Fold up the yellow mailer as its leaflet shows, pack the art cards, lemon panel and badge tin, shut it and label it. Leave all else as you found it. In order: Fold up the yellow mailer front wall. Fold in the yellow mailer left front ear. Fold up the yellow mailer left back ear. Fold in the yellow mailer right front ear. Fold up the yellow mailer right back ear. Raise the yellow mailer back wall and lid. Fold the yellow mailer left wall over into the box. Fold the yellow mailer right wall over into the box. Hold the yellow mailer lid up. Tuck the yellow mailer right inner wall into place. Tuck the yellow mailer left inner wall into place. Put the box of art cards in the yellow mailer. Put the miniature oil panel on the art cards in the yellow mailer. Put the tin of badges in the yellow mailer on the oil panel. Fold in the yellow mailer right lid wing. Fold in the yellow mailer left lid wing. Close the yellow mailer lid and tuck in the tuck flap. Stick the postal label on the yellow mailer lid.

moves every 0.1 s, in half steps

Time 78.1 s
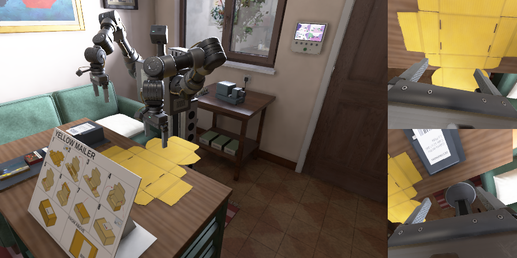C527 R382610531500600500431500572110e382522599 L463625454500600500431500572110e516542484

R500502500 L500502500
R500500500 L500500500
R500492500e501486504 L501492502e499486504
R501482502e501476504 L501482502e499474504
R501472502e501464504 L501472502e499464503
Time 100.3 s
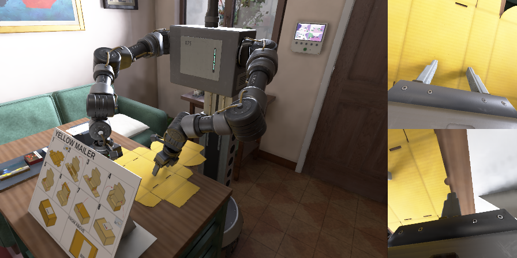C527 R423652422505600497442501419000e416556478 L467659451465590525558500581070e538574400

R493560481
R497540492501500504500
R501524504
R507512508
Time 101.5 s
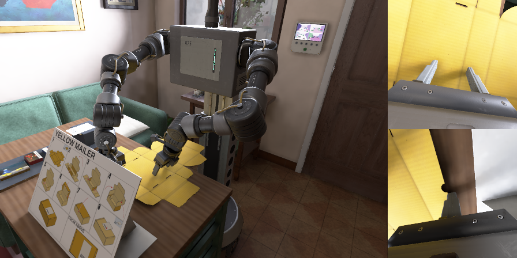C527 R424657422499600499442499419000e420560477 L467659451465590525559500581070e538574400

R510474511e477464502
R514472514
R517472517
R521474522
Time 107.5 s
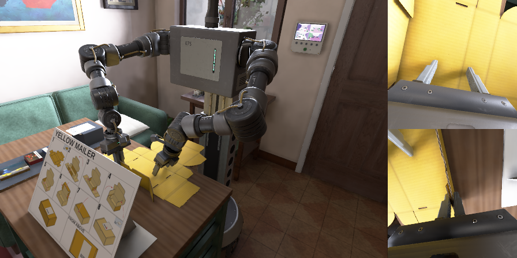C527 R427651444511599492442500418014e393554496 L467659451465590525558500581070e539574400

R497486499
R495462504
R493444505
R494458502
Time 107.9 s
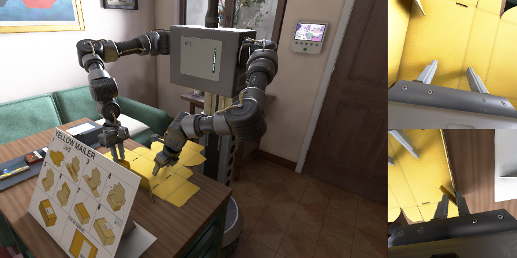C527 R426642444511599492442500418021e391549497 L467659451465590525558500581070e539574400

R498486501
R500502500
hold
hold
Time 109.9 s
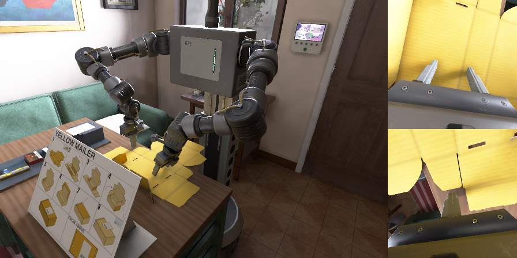C527 R427660496500600500441500419000e378561519 L467659451465590525558500581070e539574400

R506524494
R509510490
R512508487
R518506485
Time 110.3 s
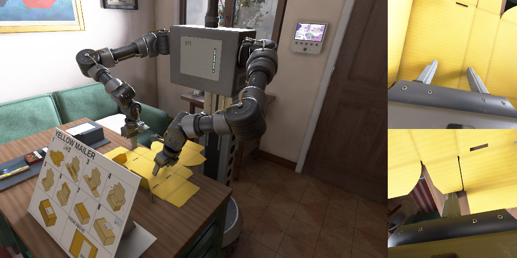C527 R429661495500600500441500419000e380563517 L467659451465590525558500581070e539574400

R514502486
R511498490496500495500
R509490488495500491500
R509484488494500489500
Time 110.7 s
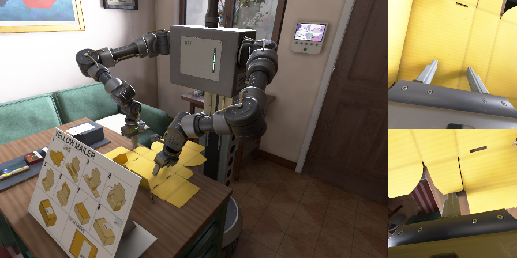C527 R429659495502600499441501419000e379563517 L468659450466591525558500581070e539574400

R509480488492500490500
R512478487490500489500
R514478486489500487500e482476527
R516476484490500484500
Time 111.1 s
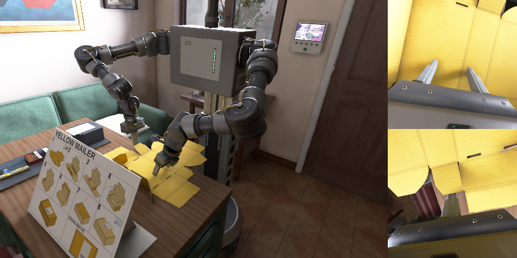C527 R431654494509599494441500419000e376560523 L468659450466591525558500581070e539574400

R521476480492500488500
R522476479493500492500
R526478478
R530482477
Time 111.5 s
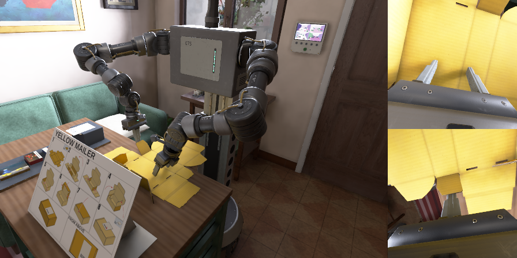C527 R436649490514599490441500419000e375557523 L468659450465591525558500581070e539574400

R540492469503500501500
R550504461504500505500
R553516458
R548524462
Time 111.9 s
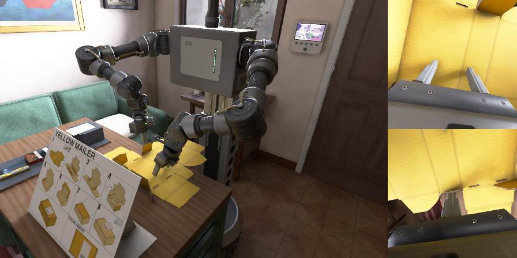C527 R446650482511599492441500419000e384558508 L468659450465590525558500581070e538574400

R538534470
R529542479502500499500
R519542487504500505500
R510536492505500509500e535506462
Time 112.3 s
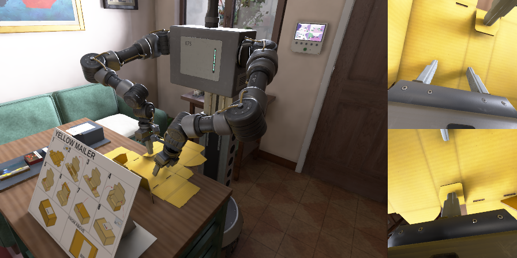C527 R452656479510599493441500419000e391564500 L468659450466591525558500581070e539574400

R502522495
hold
hold
hold
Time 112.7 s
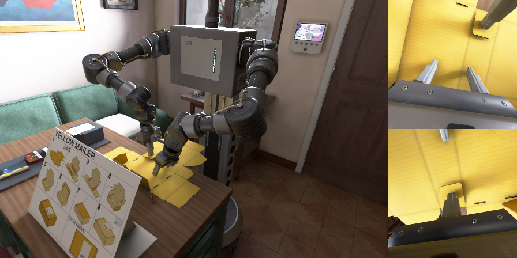C527 R453658478508600494441500419000e394564497 L468659450465590525558500581070e539574400

R477464514495500491500 L503470490500500500460
R458422525487500481540 L504426475499500498460
R452410515483500474540 L497410455497500499460e510416473
R458424494483500474540 L495426438497500497500e513418476
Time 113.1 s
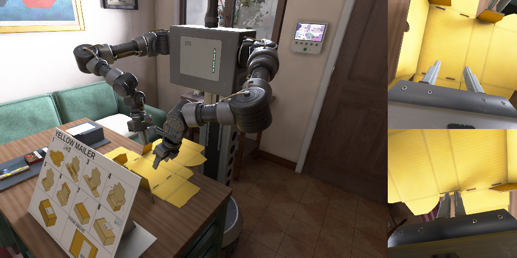C527 R445644481521597485441500419018e381557513 L468645443466591524558500581048e540564396

R468454445487500481540 L491450414499500496460e513434483
R480482401492500490540 L486470393498500494473e509448488
R492506380495500493540 L480484382495500493500e496456495
R500520386495500491526 L474490384495500493500e479460501
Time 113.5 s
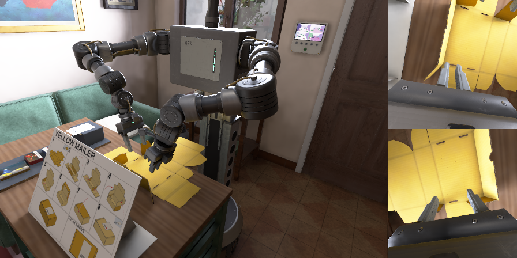C527 R441640461529594480441501419076e378554516 L464638421470593522558500581014e542553394

R513542415492500490500 L465500396495500491500
R522562441490500489500 L461514408490500489500
R523576464 L474554439481500477500
R520576478 L491584467477500470516
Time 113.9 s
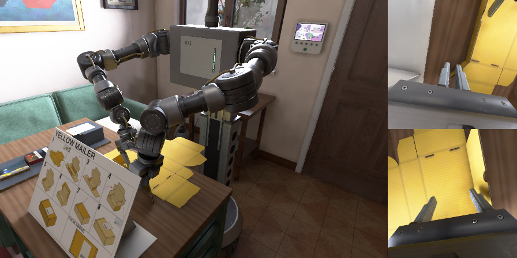C527 R445653449535591476442501419080e384564509 L458644405482597514559499581014e529551398

R513558489 L519570487484500478500
R504536499 L543534496493500492540
R503520501 L549510508497500499536
R504516501e499498498 L540504524498500501528
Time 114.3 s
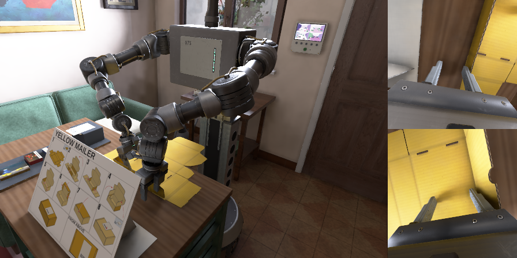C527 R446659448534591475441500419080e387570508 L466651405488599508559500581056e527555400

R503518501 L525506542e521490488
L508506554
L485504560
L466504565502500499492
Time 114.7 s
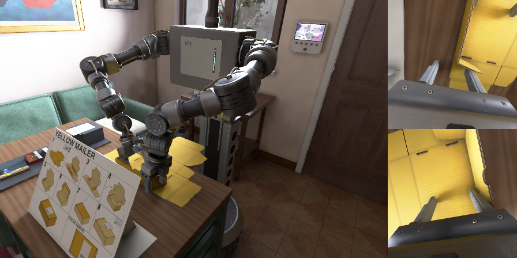C527 R446659448535590475441500419080e387569508 L466651416488599508559501581062e528555399

L462504562
L465504552500500500482
L466502535500500500500
L464502517502500499463
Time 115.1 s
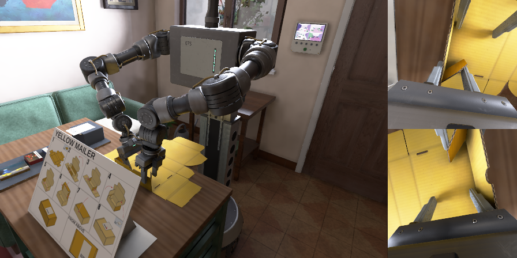C527 R446659448535590475441500419080e387569508 L459651426488599508559501581037e520557404

L467502497
L475504483
L484504491
hold
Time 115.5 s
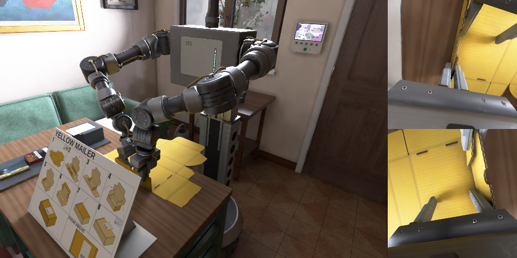C527 R446659448534591475441500419080e387569508 L455651424489599509559499581009e516557406

L492504496
L492504496498500501511
L493498498
L496488499
L501462497
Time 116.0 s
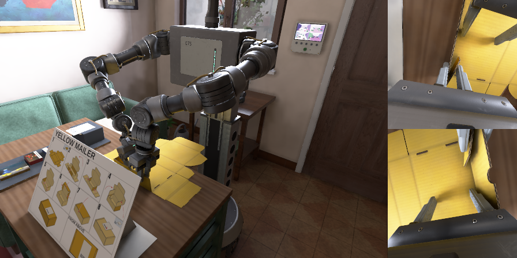C527 R446659448534590475441500419080e387569508 L455650425489599508559500581020e516556406

L506442494e512446485
L504456494
hold
L499504498
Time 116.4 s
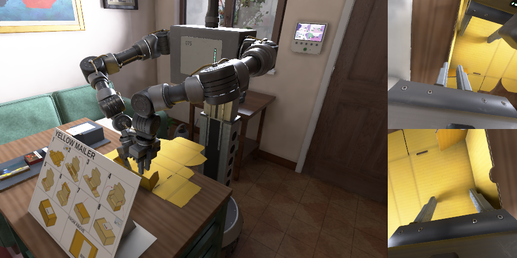C527 R446659448534590475441500419080e387569508 L456641424489599508559500581020e517549404

hold
hold
hold
L499506496
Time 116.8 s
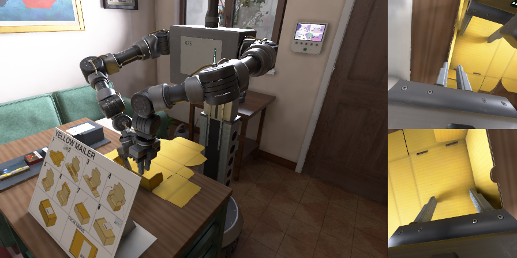C527 R446659448534590475441500419080e387569508 L456641424489599508559500581020e517549404

L499508496
hold
hold
hold
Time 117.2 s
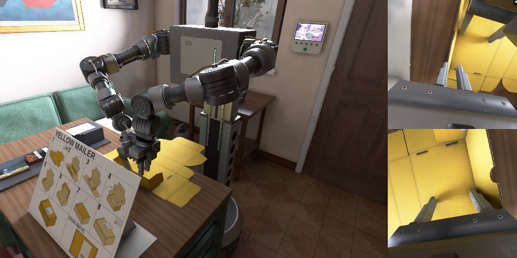C527 R446659448534590475441500419080e387569508 L456641424489599508559500581020e517550404

L518496504498528501540
L540490511494556502540
L553490518492568503540
L556494521494568502534
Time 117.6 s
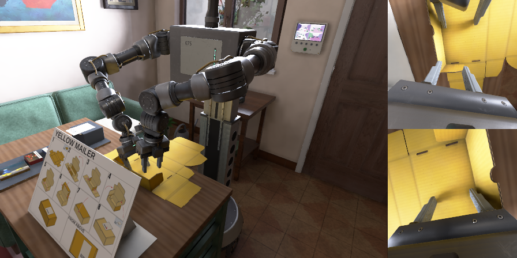C527 R446659448534590475441500419080e387569508 L464639427490599507585504553057e521546402

L558500526494570502500e524470485
L557508531494568502500e519474489
L560516538494568502500
L565522541492568503500
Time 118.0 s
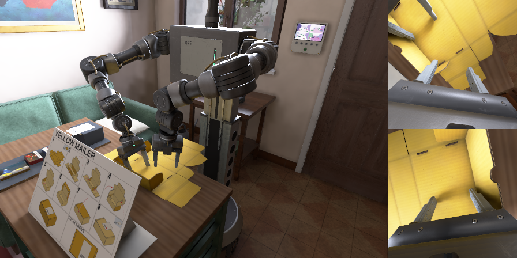C527 R446659448534590475441500419080e387569508 L477641434492599507600508504069e526543399

L570524541492568501500
L568526544494568500500
L566530544494568502500
L561540540494564502500
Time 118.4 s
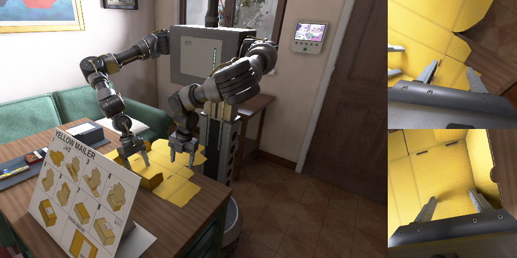C527 R446659448534590475441500419080e387569508 L492646444493600505589508455069e528546398

L542562528496544501500e494536506
L520578514498520501500e494550508
L504568505e498546507
L496546501e498532507
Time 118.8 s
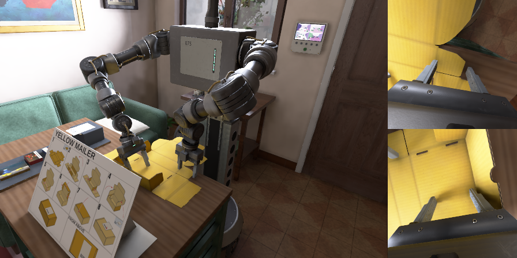C527 R446659448534590475441500419080e387569508 L496659447494600504581508442069e527557400

L490522501500500500500
L487512507
L482510510
L479508512
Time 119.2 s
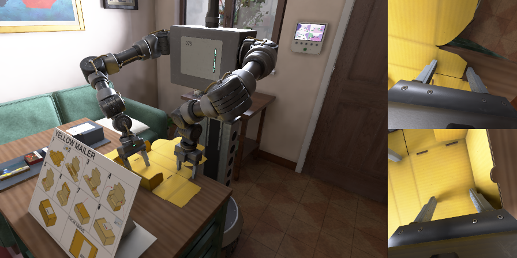C527 R446659448534591475441500419080e387569508 L495660448496600503581505442071e524558401

L481502511
L484496508507500508500
L489488504508500512500
L490482501508498512500
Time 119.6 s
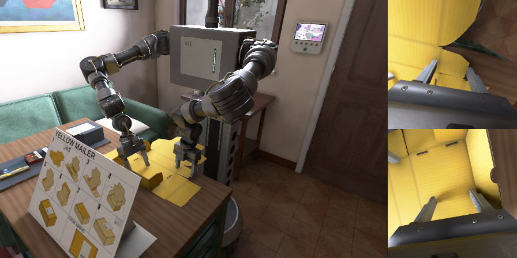C527 R446659448534591475441500419080e387569508 L494658449492600506581510442070e526558401

L489476504508498512500
L487474505509500514500
L484470508512500517500
L482468509513500519500
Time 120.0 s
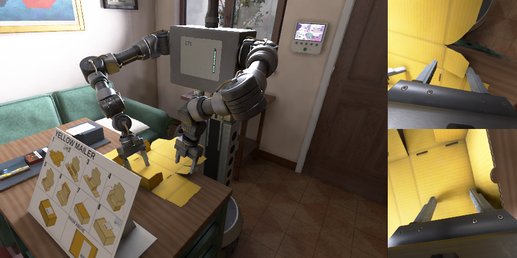C527 R446659448534591475441500419080e387569508 L493652450483598512580520443070e533556397

L478466510514500523500
L473466514516500522494
L470474517512500517500
L463484521507500508481
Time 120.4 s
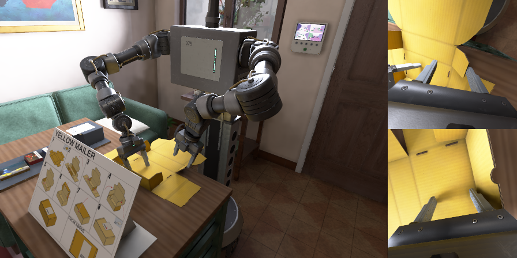C527 R446659448534591475441500419080e387569508 L490646451474595519577532445070e542554394

L453498529e457490511
L439516538504500505483
L439540538
L451558530
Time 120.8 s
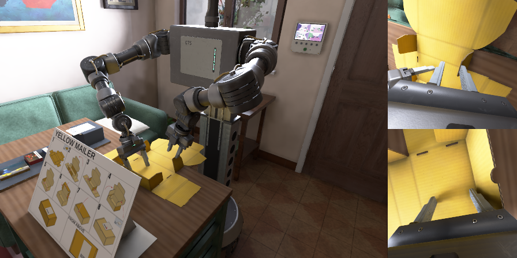C527 R446659448535590475442500419080e387569507 L479644459473594519577533445039e531552398

L470572517
L470552517503500501500
L479538514496500495500
L486532509490500489500
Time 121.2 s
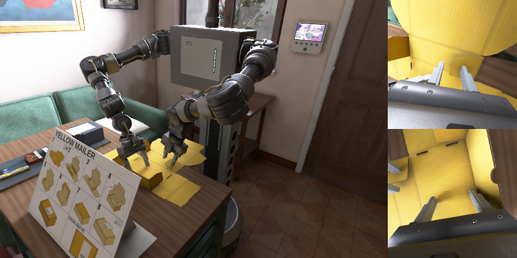C527 R446659448534591475441500419080e387569508 L475655462475595518578530445040e524562403

L492520503492500490500
L501506497494500496500
L519478489483498500500
L540456482466496501494e442432527
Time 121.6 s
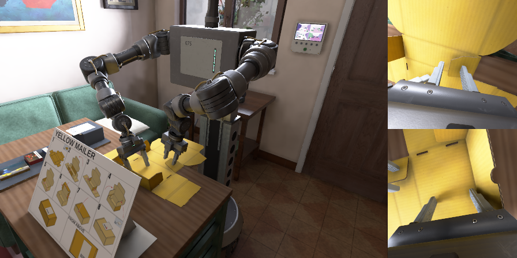C527 R446659448534591475441500419080e387569508 L477653461479597507579521443040e517560406

L554464473456494501500
L559490469453494499474
L549508470461496499500
L534514475470496498500
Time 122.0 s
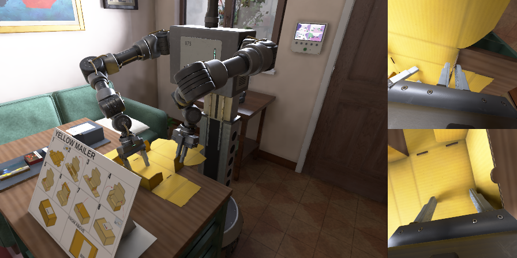C527 R446659448534591475441500419080e387569508 L488651456479595478581505442014e500553418

L518512485482498498500
hold
hold
hold
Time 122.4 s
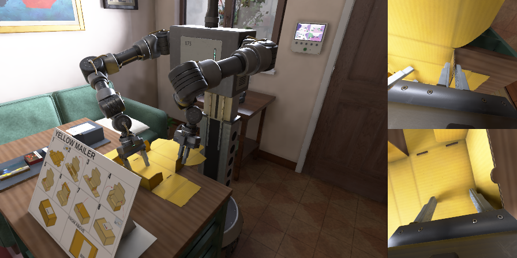C527 R446659448534591475441500419080e387569508 L489652455479594473581501442014e495554424

hold
hold
L499504498499500498496
hold
L499504496500500500497
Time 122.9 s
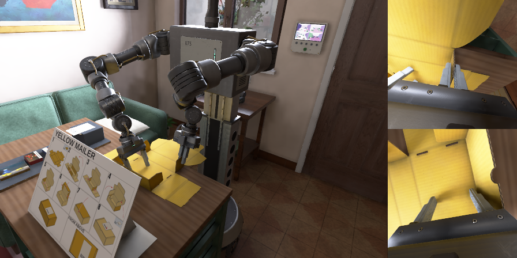C527 R446659448534591475441500419080e387569508 L490652455480594472581500442009e495554425

L499504496501500502497
hold
hold
hold
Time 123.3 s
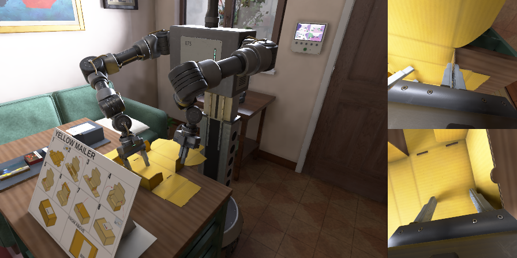C527 R446659448534591475441500419080e387569508 L489652455479594472581501442003e495554424

L501504497501500497497
hold
hold
L503504497499500498506
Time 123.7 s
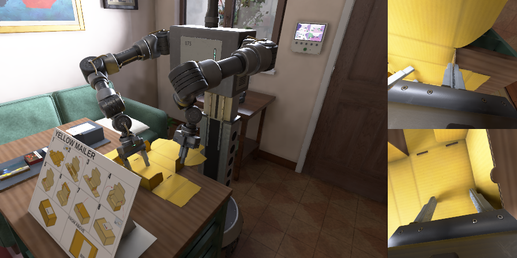C527 R446659448535590475441500419080e387569508 L489652455479594473581501442002e495554424

hold
hold
hold
L501502496502500495500
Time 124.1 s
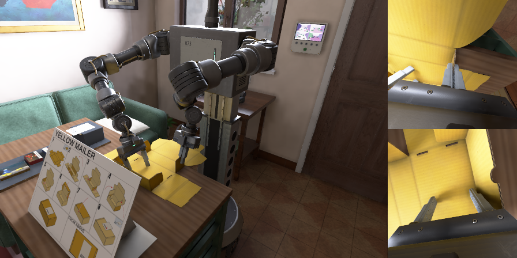C527 R446659448535590475441500419080e387569508 L489652455479594472582501442002e495554424

L499498492508500493500
L495494487517500488500
L491490482522500484500
L487488475527500480500
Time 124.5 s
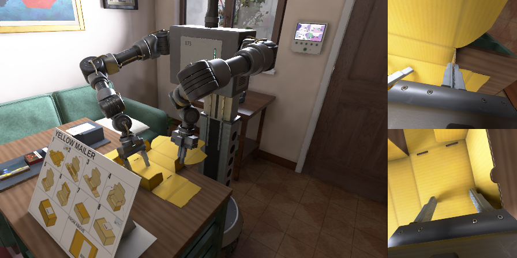C527 R446659448534590474441500419080e387569508 L489651454486597481581500442002e504551414

L481486471533500478500
L476488468534498477500
L472492468534498477500e536476475
L469496466534498477500
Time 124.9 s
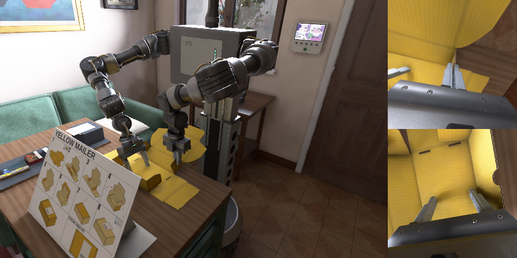C527 R446659447534590475441500420079e387569508 L486648448507599508581499441003e515547405

L469504466536498477500
L471512466534496477500
L470520464533496478500
L472528468531496479500
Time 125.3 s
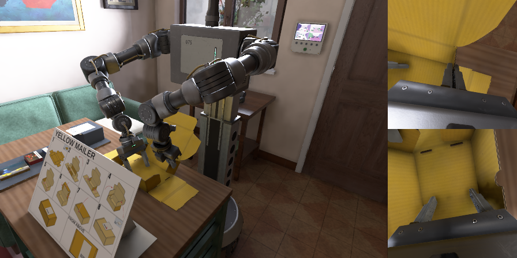C527 R446659447534590474441500419079e388569508 L482647443524592532581500441003e513550408

L478532474526496483506
L481532483517498488500
L485530488
L489526493499498498500
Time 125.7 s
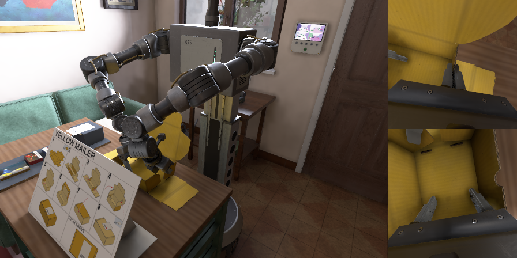C527 R446659447534590475441500419079e387569508 L478651438535581548581500441003e503556416

L492522496
L496518499
L496516501
L497514503498498501506
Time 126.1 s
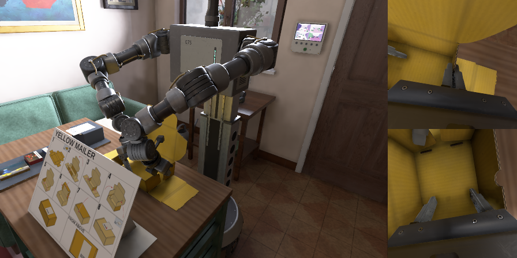C527 R446659447534590475441500419079e387569508 L477652437534581548581500442003e502557418

hold
L499512504501500502500
hold
hold
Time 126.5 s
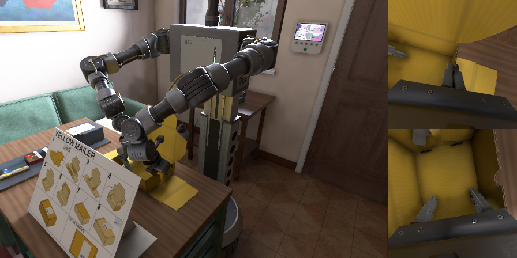C527 R446659447534590475441500419079e387569508 L477652437534581548581501442002e502557417

hold
L496522499
L492528494
L490528497
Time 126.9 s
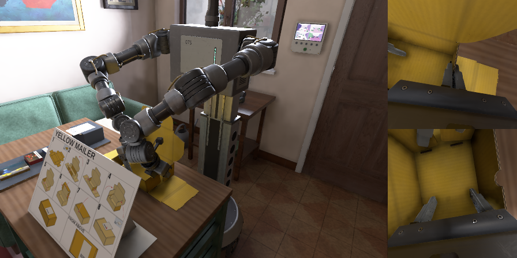C527 R446659447534590475441500419079e387569508 L477654436535580549581500442003e500558420

L494520500
hold
hold
R486474515502498499460
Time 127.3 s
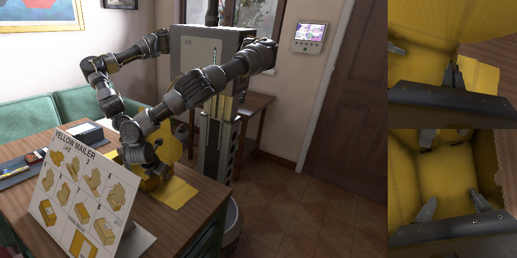C527 R446659448534591475441500419080e387569508 L476655436535580548581500442003e500559420

R469432526502498499460
R456406526498498501460
R456416530499492503460
R451442534494472508460e468430535
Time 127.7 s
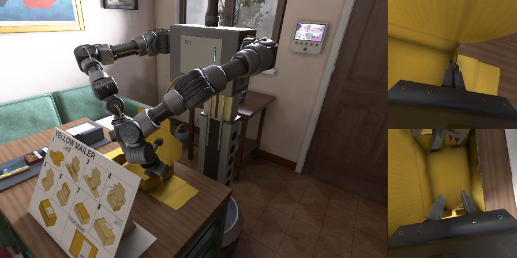C527 R438642453534591475443499418040e379557515 L476655436534580548581500442002e500559420

R446468540491450516460
R443486543488438519500
R443494543488436519500
R442498546488436519500
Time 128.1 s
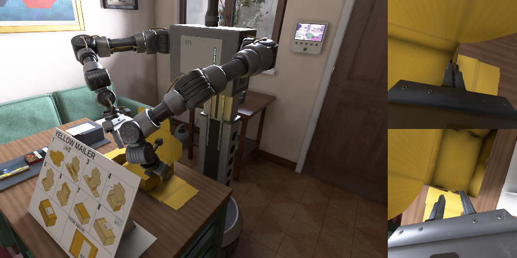C527 R425637463531593482487485402029e375548522 L476655436534581548581500442002e500559420

R443500550488434519500
R448510556493434522500
R453520565495436523500e490470520
R454530575496438525500
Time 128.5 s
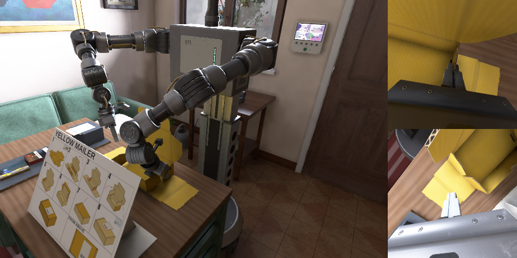C527 R414639476523597489536482409000e372543528 L476655436534581548581500442002e500559420

R457538583499438526500
R458542585499436526500
R460548580500440525500
R469570557506458523500e499542509
